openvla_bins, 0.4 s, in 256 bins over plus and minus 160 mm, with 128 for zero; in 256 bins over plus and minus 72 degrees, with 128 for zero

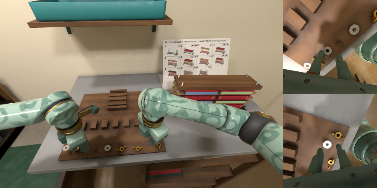R 37 177 478, 0 74 67, 58 55 -61, 32. L -218 193 459, 0 75 66, 57 54 -61, 31. Base. Head 0 42. Camera 503, 0 -74 -67

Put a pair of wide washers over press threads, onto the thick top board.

126 140 144 128 127 129 74 125 139 142 127 128 128 71 128 128 128 128 128
